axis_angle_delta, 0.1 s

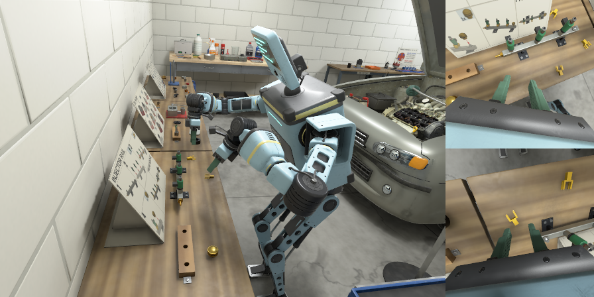R 497 -196 107, 4 18 -98, -3 98 18, 37. L 457 193 189, 41 -25 -88, -55 -83 -2, 39. Base. Camera 631 1082 729, -20 -87 -45, -98 18 8

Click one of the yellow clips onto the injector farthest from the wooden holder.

right position: 1.2 0.1 -4.2; rotation: -0.57 0.03 0.82 15.3
left position: -0.1 2.1 0.7; rotation: -0.41 0.00 0.91 4.4
base: 0.0 0.0 0.0
